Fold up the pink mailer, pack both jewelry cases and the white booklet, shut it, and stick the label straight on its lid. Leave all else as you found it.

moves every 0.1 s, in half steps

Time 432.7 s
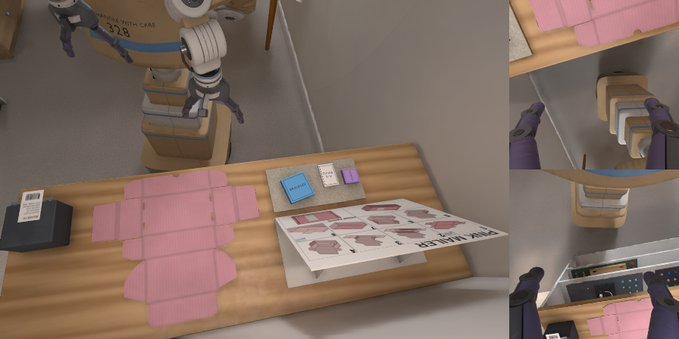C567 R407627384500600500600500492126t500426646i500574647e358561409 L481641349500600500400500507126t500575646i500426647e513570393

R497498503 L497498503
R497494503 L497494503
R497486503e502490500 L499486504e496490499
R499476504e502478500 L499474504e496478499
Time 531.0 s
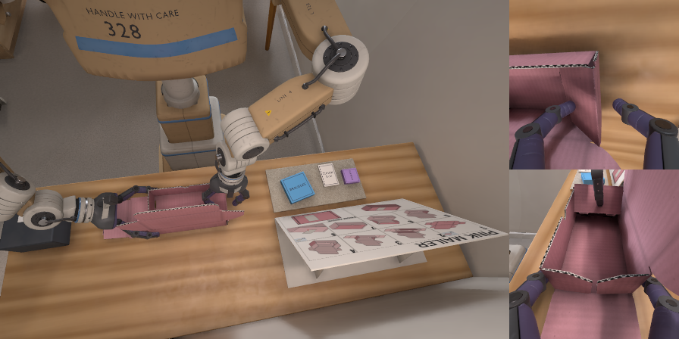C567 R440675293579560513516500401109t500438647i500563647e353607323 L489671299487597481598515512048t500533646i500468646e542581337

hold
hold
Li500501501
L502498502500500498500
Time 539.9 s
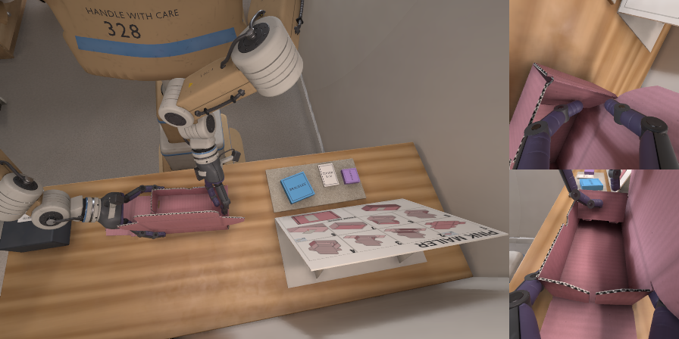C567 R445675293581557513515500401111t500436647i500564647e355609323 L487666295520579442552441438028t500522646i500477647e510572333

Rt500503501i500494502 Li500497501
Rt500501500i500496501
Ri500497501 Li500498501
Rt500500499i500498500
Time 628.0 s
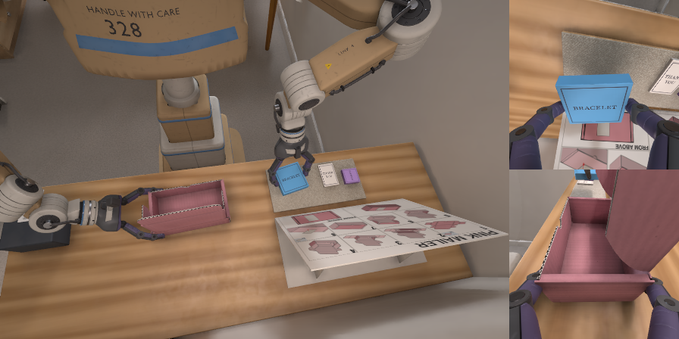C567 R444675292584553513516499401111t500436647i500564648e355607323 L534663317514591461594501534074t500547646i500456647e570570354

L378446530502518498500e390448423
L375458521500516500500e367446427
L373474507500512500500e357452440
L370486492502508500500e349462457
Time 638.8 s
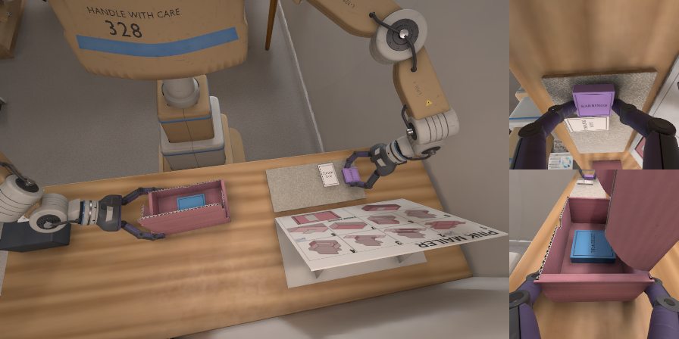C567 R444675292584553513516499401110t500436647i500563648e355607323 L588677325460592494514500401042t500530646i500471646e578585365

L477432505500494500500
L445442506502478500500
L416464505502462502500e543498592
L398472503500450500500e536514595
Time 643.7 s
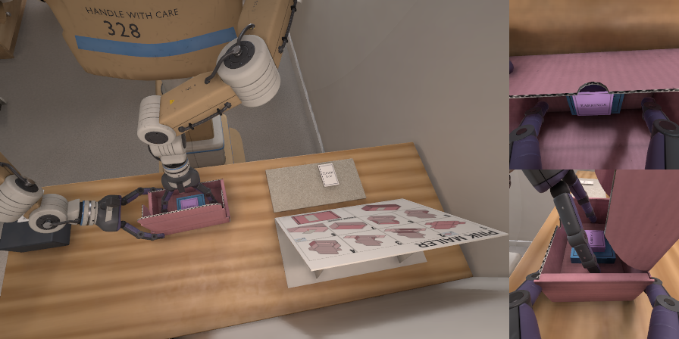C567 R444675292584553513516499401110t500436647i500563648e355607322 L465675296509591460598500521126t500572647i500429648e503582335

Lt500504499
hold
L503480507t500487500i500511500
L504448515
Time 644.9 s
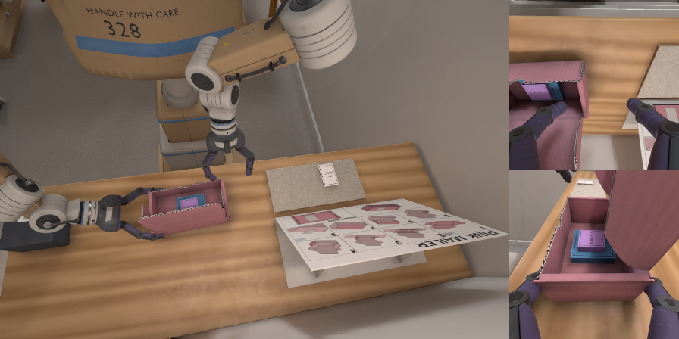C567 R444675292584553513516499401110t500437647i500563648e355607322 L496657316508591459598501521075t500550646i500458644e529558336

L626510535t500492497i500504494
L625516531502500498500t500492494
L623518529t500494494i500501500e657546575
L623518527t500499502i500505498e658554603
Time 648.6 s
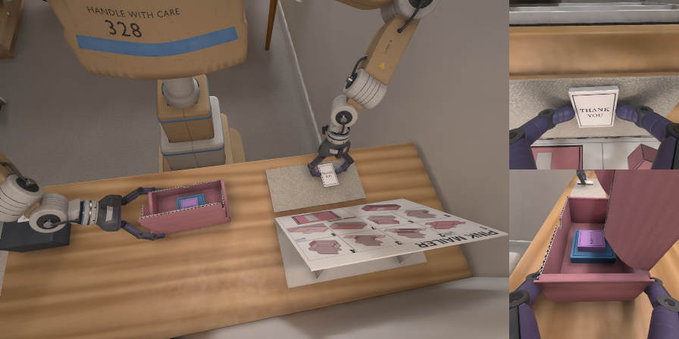C567 R444675292584553513516499401110t500436647i500563648e355607322 L571682326507591460598500519046t500533630i500470631e589582391

Lt500499502i500501500
Lt500499503i500504498
Lt500498503i500506498
Lt500498501i500507498
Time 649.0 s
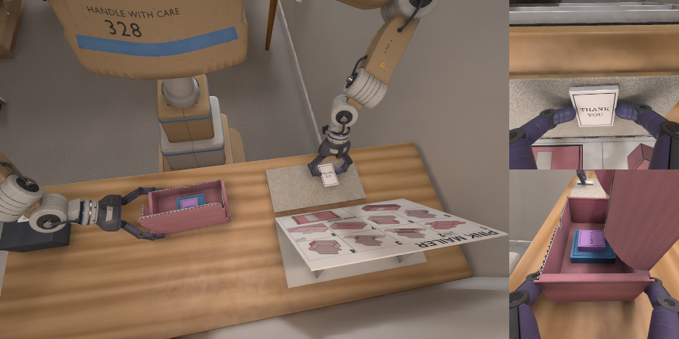C567 R444675292584553513516499401110t500437647i500563648e355607322 L571682326508591460598500519044t500533632i500472630e589582391

Lt500497499
Lt500496498i500505500
Li500504500
L500494502
L500482502
L492454501
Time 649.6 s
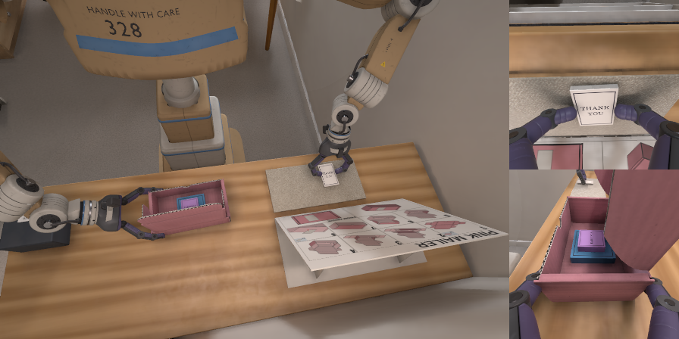C567 R444675292584553513516499401110t500436647i500563648e355607322 L571681326507591460598501519043t500532631i500472630e589582391

L478430499t500497499i500505499
L438434495t500496498i500506498
L400450491t500495498i500507498
L378464490i500508497e464482389
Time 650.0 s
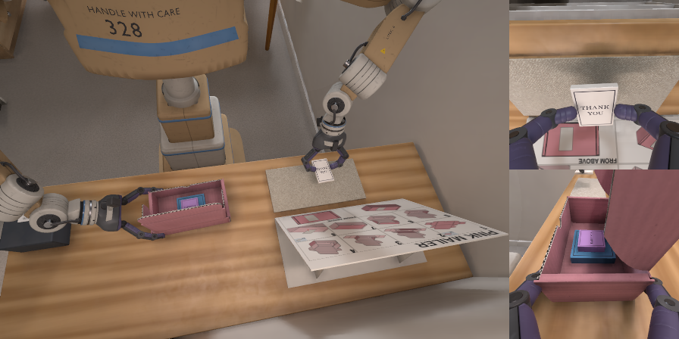C567 R444675292584553513516499401110t500437647i500563648e355607322 L559669325507591460598501519042t500531631i500472631e589578387

L372468489e443478368
L374470489500498498500e423480355
L374472491e399478355
L372472491e373466363
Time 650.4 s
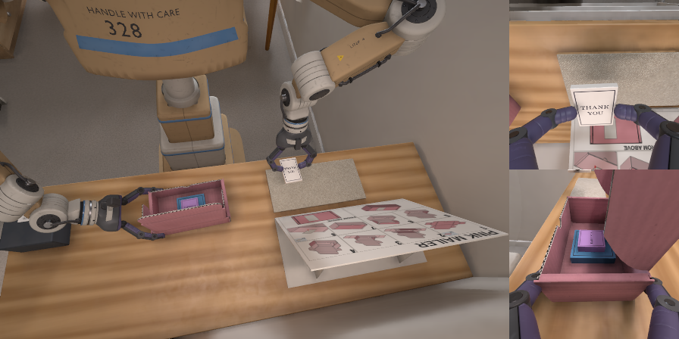C567 R444675292584553513516499401110t500436647i500563648e355607322 L533663322508591460598500519042t500531631i500472631e574574359

L372472489502498500500e352450380
L375482487e344448407
L371490482500498500500e343460431
L376496479e351470457
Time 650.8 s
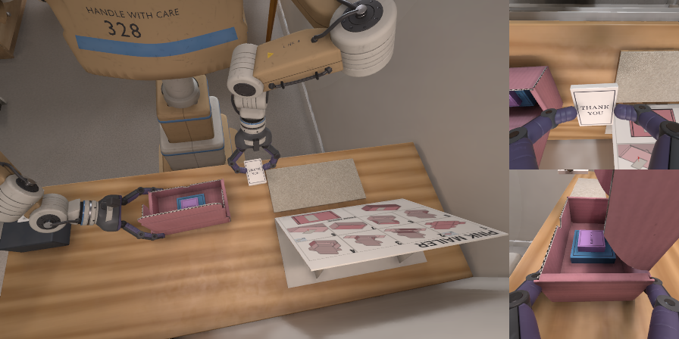C567 R444675292584553513516499401110t500437647i500563648e355607322 L507660318509591460598500521042t500531631i500472631e542564338

L372496476e364486473
L375498473e383504486
L378502467e398520494
L389504447500500502500e411524501
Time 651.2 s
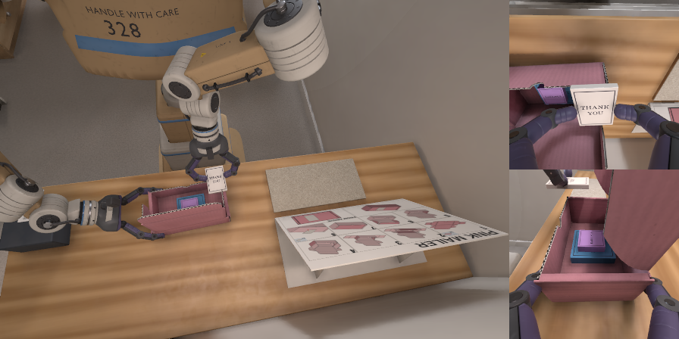C567 R444675292584553513516499401110t500437647i500563648e355607322 L480660311509591461598499521042t500531631i500472631e515564334

L408510429e433532504
L440522428
L467534436
Re504498499 L490536462e488544500
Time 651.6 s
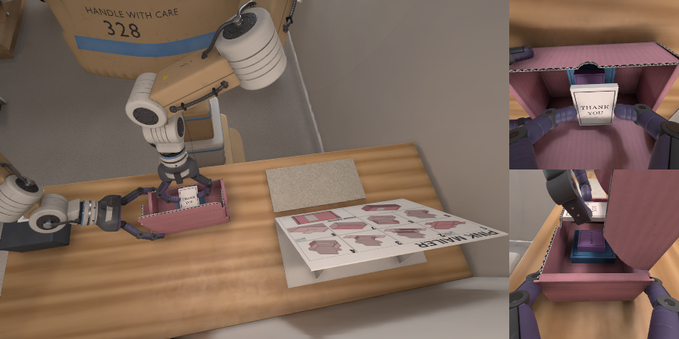C567 R444675292584553513516499401110t500437647i500563648e355607322 L466665297509592461598500522042t500531631i500472631e503571335

L500536486e504546499
L506530499
L506526501
L502520502
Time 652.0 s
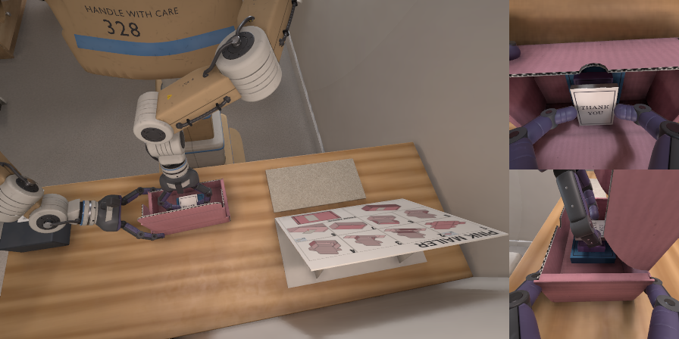C567 R444675292584553513516499401110t500437647i500563648e355606322 L466672295508592461598500521042t500532631i500472631e503578335

L502518502e504524501
L504512503e502524500
L504508503e504520501
hold
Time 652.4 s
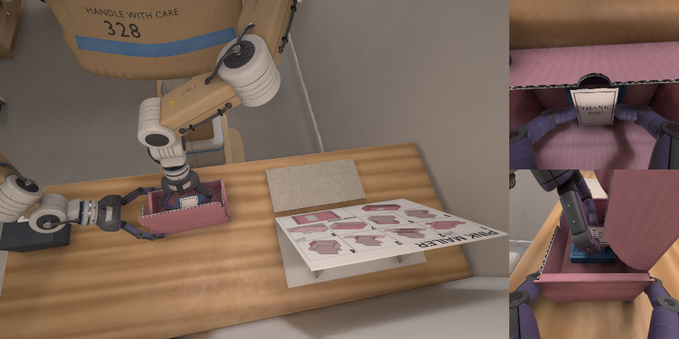C567 R444675292584553513516499401110t500437647i500563648e355607322 L465675295508591460598500521042t500532631i500472631e503582335

hold
hold
Lt500496500i500506501
Lt500504508i500495510
Lt500518515i500475517
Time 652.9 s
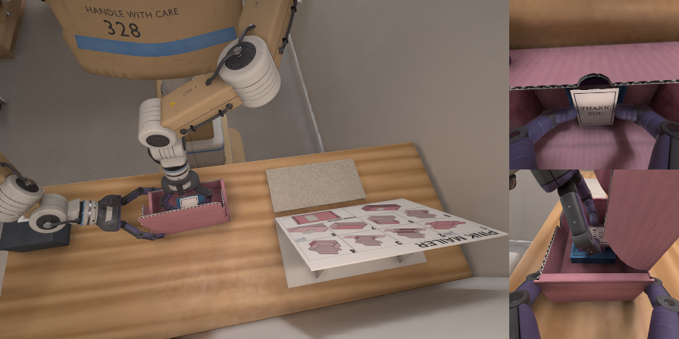C567 R444675292584553513516499401110t500437647i500563648e355607322 L465675295508591460598500521043t500532632i500472633e503583335

Lt500536515i500463516
Lt500535507i500466506
Lt500523500i500480500
Lt500510498i500488498
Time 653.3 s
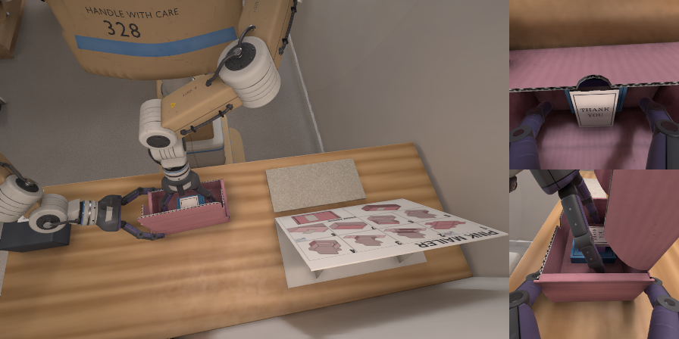C567 R444675292584553513516499401110t500437647i500563648e355607322 L466676295508591460598500521121t500571647i500433648e503583335

Rt500522503i500468503 Lt500504499i500493499
hold
hold
L500464512t500487501i500512500
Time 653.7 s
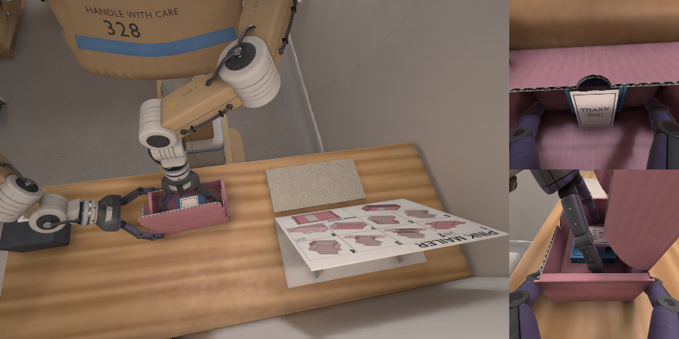C567 R444675292584553513516499401110t500437647i500563648e355607322 L465676295508591460598500521126t500575646i500426647e503583335

L500430526498502500500t500487500
Re504500499 L504406539494514497500t500489500i500511500e521430493
L511398546490528497500t500493499i500510499e527408498
L518406539487542494500t500495500i500511500e542420500
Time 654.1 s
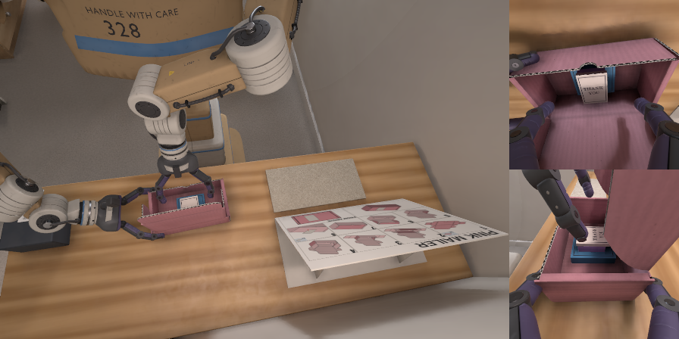C567 R444675292584553513516499401110t500437647i500563648e355607322 L466659301505590456599500511103t500560646i500441647e508569334

L522422526485554492500t500495500i500511500e561444501
L524438514483560491500t500494500i500512500
L525442506481562491500t500493500i500511500
L526444504481562493500t500492500i500512500
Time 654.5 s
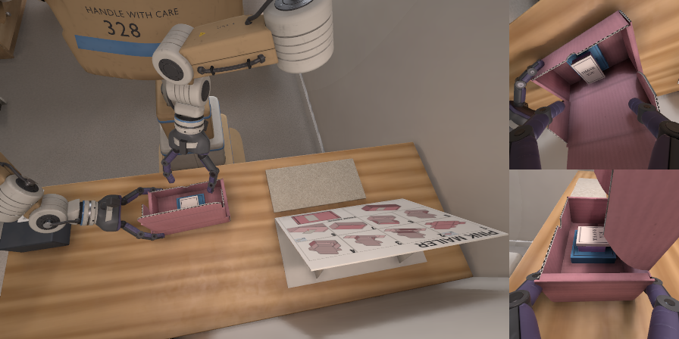C567 R444675292584553513516499401110t500437647i500563648e355607322 L470644304489583446595493470081t500552646i500455647e522559335

L522446501483562493500t500492500i500512500
L519446495483560493500t500492500i500512500
L517444484483560493500t500492500i500511500
L514442476481560493500t500492500i500505500
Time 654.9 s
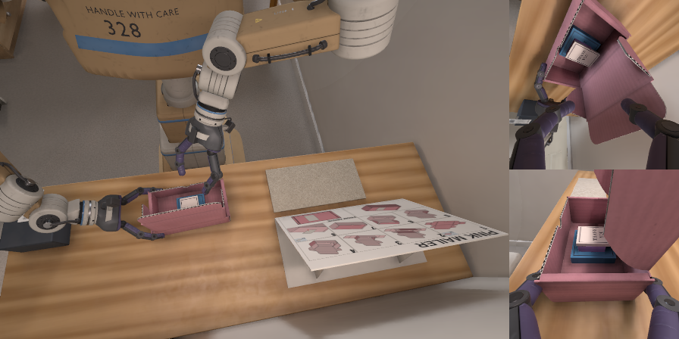C567 R444675292584553513516499401110t500437647i500563648e355607322 L473633303469578445573482434057t500542646i500468647e544556340

L513440468481562493500t500489500i500505500e592504544
L512444461481562493500t500488500
L511446451481562495500t500497499i500508498
L513462439484552496500t500488496i500521493
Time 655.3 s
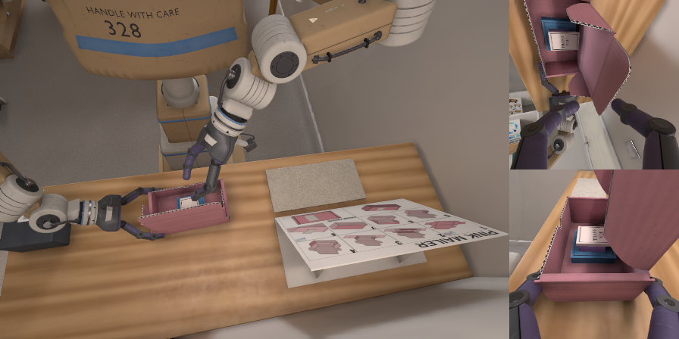C567 R444675292584553513516499401110t500437647i500563648e355607322 L475621294450573453537468413040t500530646i500474646e559557348

L514482435486540496500t500495499i500506499
L508508459492522497500t500488498i500511497
L502528488t500503502i500488503
L500538502i500488503
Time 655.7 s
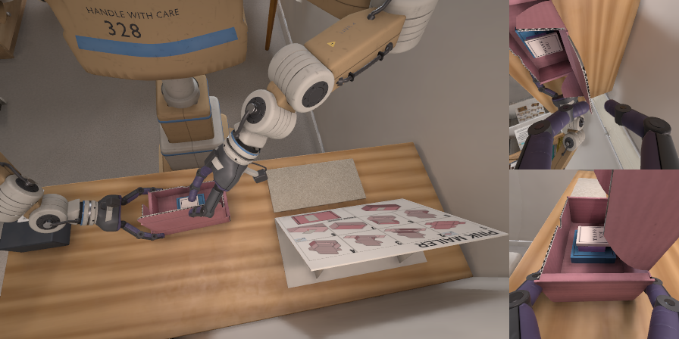C567 R444675292584553513516499401110t500437647i500563648e355607322 L477622285443571459519463409020t500522644i500485644e560561348

L501538504i500488503
L502532502
L500522502
L500512502
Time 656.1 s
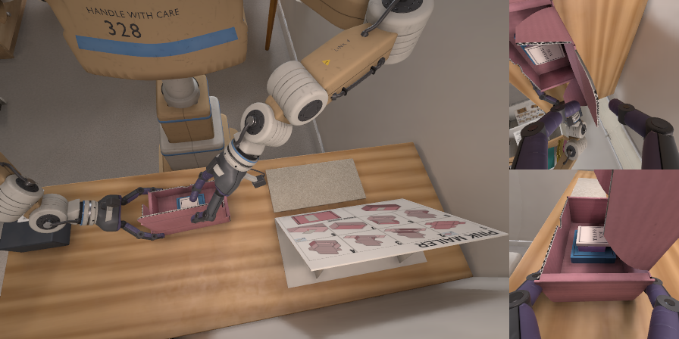C567 R444675292584553513516499401110t500437647i500563648e355607322 L477629285443571458520463409037t500527646i500474647e560565347

hold
hold
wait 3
L503496505
hold
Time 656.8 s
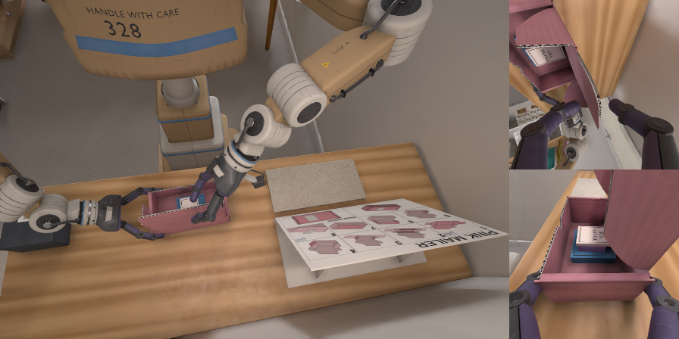C567 R444675292584553513516499401110t500437647i500563648e355607322 L477630285443571458520463409037t500527646i500473647e560566347

hold
hold
Lt500496500i500505500
hold
Lt500496500i500505500
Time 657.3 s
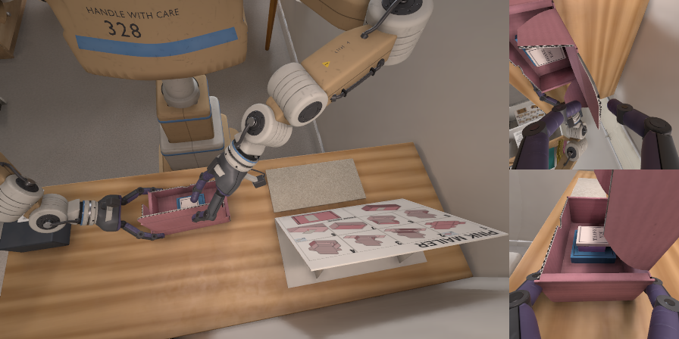C567 R444675292584553513516499401110t500437647i500563648e355607322 L477630285443571458520463409031t500524646i500476647e560566347

Lt500496500i500505500
Lt500496500i500505500
Lt500496500i500505500
Lt500496500i500505500
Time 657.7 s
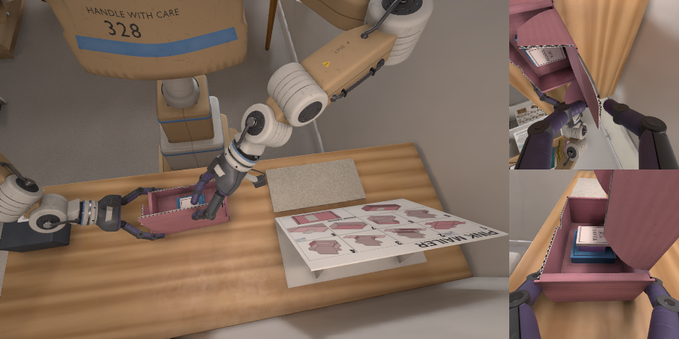C567 R444675292584553513516499401110t500437647i500563648e355607322 L477630285443571458520463409021t500520646i500482647e560566347

Lt500496500i500505500
Lt500496500i500505500
Lt500496500i500505500
Lt500496500i500505500
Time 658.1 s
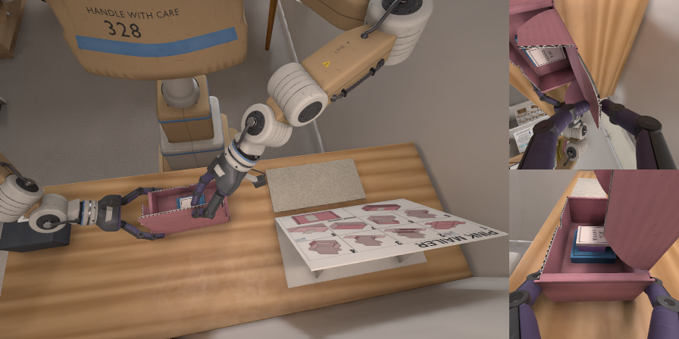C567 R444675292584553513516499401110t500437647i500563648e355607322 L477630285443571458520463409010t500515646i500488647e560566347

Lt500496500i500505500
Lt500496500i500505500
Lt500496500i500505500
Lt500499500i500501499
Lt500495497i500510495
Lt500489494i500518490
Lt500485492i500523487
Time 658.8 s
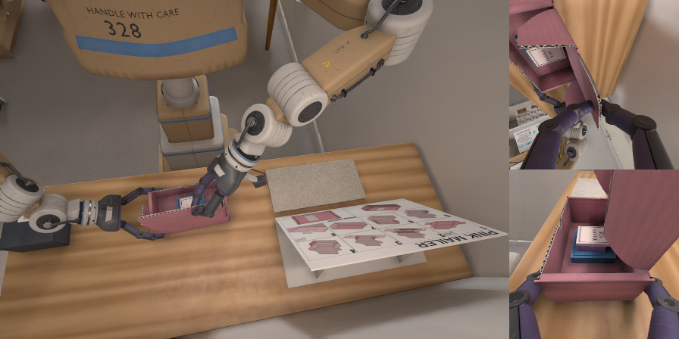C567 R444675292584553513516499401110t500437647i500563648e355607322 L477630285443571458520463409000t500510645i500493646e560566347

hold
hold
hold
hold
L501496494487504506500e509508505
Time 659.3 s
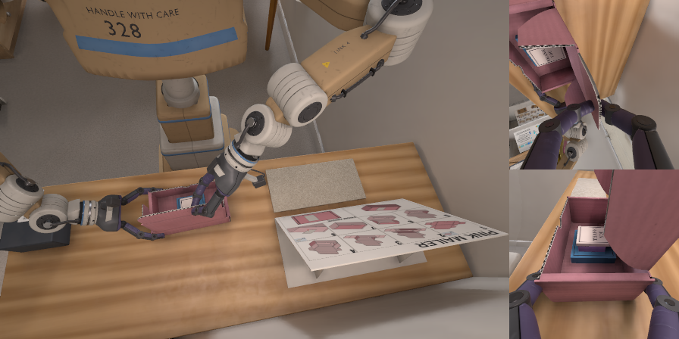C567 R444675292584553513516499401110t500437647i500563648e355607322 L477630285443571459520463409000t500509645i500494646e560566347

L500498490476508511500
L499502506467506505500
L494506523458502496500
L490512537443500489500
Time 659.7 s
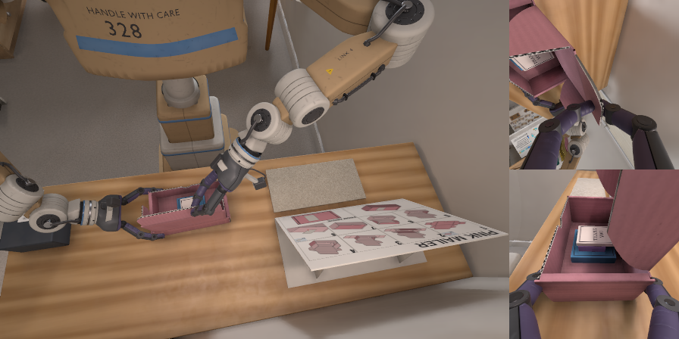C567 R444675292584553513516499401110t500437647i500563648e355607322 L477630286440560447517444419000t500510645i500494645e565571350

L488522541429502487500
L488532539427502487500i500520490
L491542533431500487500
L495550519437498488500t500482492i500516492e473646530
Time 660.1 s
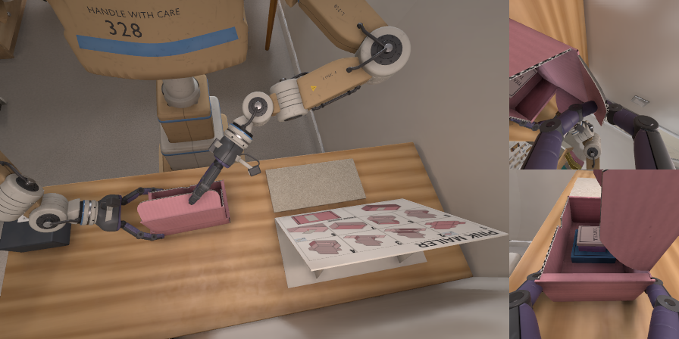C567 R444675292584553513515500401110t500437647i500564648e355607322 L475634293444533425509412454000t500513646i500498644e569593356

L497554506441496487500t500482492i500517491
L501556492449496488500
L503552480463498492500
L506544473476500496500
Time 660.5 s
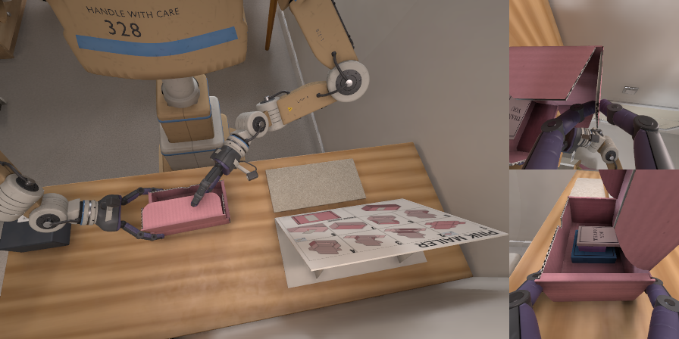C567 R444675292584553513515500401110t500437647i500564648e355607322 L476643291447510416503401487000t500513646i500498644e561613360

L507538471486500498500
L503526478
L502516488498498498500i500518489
L501510496
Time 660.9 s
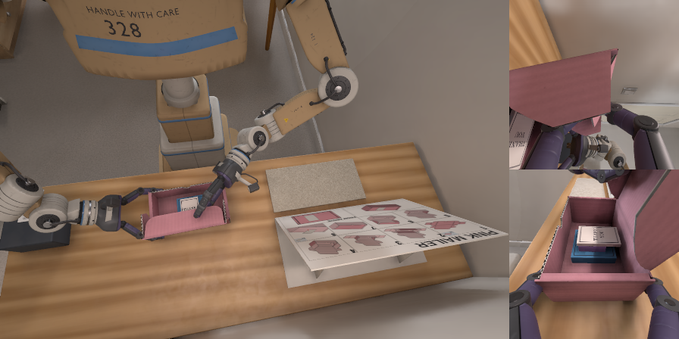C567 R444675292584553513515500401110t500437647i500564648e355607322 L477648286447504415502400494000t500513646i500497645e558616360

L500508502
L494490525510500502500
L488470553518502503500
L487462561526502504500
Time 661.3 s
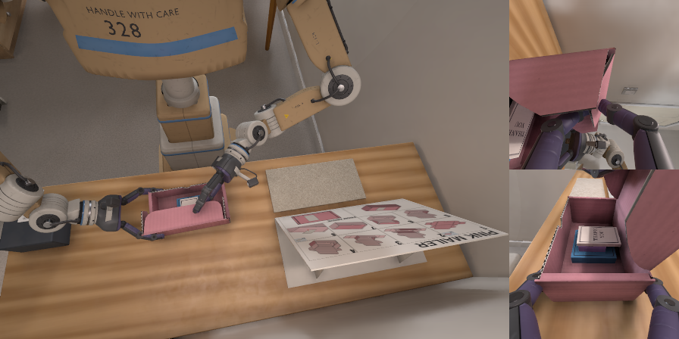C567 R444675292584553513515500401110t500437647i500564648e355607322 L476645290447508416502401489000t500512646i500497645e560615361

L488464551529500507500t500484493i500520488e527464496
L492468537529500507500
R499500504 L494474523525502506500
L496484514516502502500
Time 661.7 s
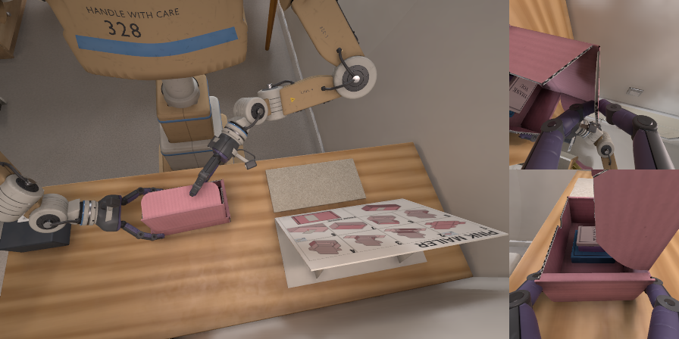C567 R444675292584553513516500401110t500437647i500564648e355607322 L474640298447522418506405470000t500511646i500498645e565608360

hold
L499494504502500500500
hold
hold
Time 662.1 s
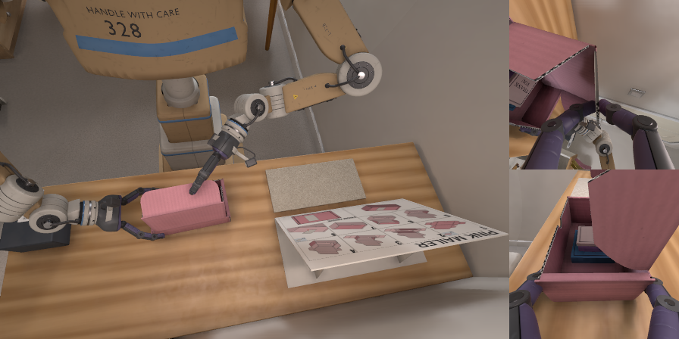C567 R444675292584553514516500401110t500437647i500564648e355607322 L474639298446525419507406466000t500511646i500498645e566606360

hold
hold
L497498504
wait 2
L497496508504500501500t500487494i500517490
L495492517510500503500t500494498i500507496
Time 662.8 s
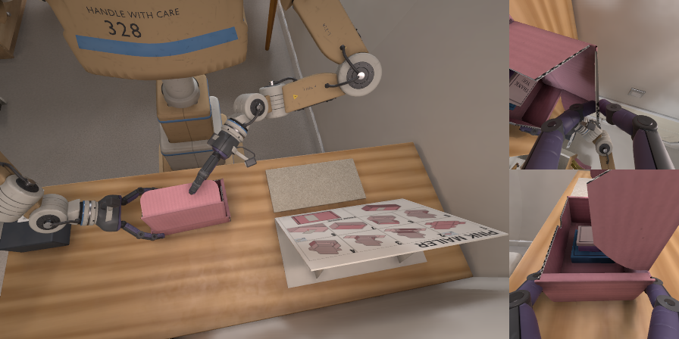C567 R444675292584553514516500401110t500437647i500564648e355607322 L474639299446526420507406466000t500511646i500498644e566606360

L490482537519500505500t500501500i500499500
L486472552531502507500t500503500i500498500
L488466541537502508500t500505500i500496500
L495466517542498506500t500513500i500483501e500348449
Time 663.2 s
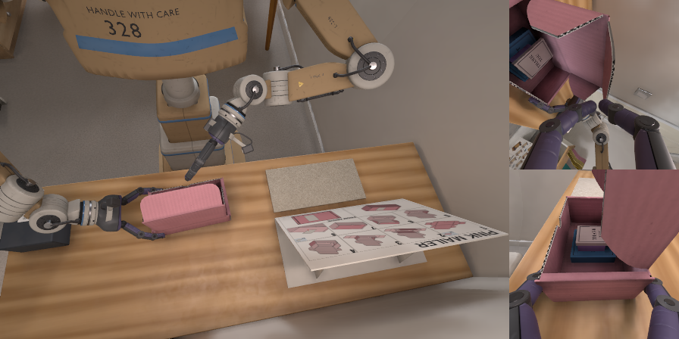C567 R444675292583553514516500401110t500437647i500563648e355607322 L471634306444538426511415448003t500515646i500495645e568596357

L502468502542498504500t500509500
L507470497542496502500i500487501
L508472485554496502500
L512472461576496506500t500499500i500497501
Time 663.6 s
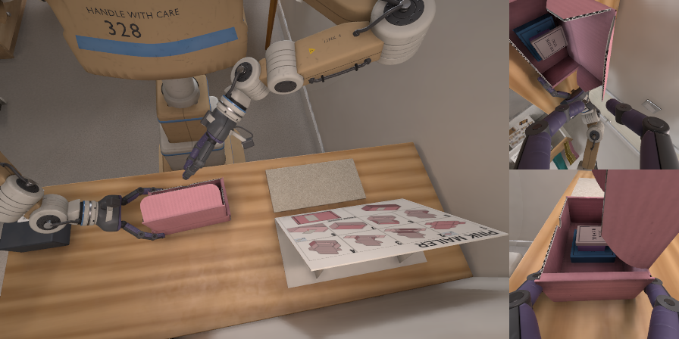C567 R444675292583553514516500401110t500437647i500563648e355607322 L471629306443556440516436425028t500524646i500479646e564565350

L518482438590494508500
L519506428588496509500e453476475
L517522430577500512500
L511516455549502510500
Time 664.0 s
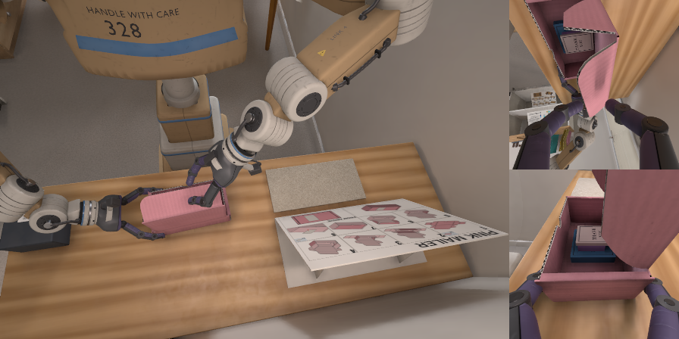C567 R444675292583553514516500401110t500437647i500563648e355607322 L475630293438576480521492403028t500523646i500478647e555557346

L504504488
L502500502502500500500
L501498504
L502500498504498501500
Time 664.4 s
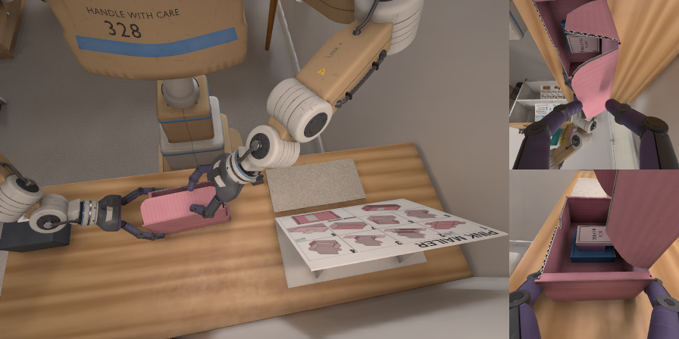C567 R444675292583553514516500401110t500437647i500563648e355607322 L475631291437576487521500402029t500523646i500477647e553558344

L507512479524496504500i500501499
L511526465539496508500
L508532477533498507500
L502530498514498504500i500504499
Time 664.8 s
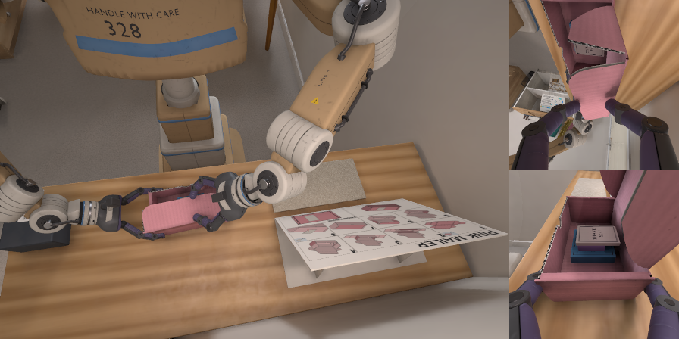C567 R444675292584553514516500401110t500437647i500564648e355607322 L477635286433575501522521405032t500523646i500474647e545564339

L500528514500498500500
L498534524494500497500t500499500i500505498
L497540530489500494500t500496499i500513496
L497544536481498491500t500492498i500524492
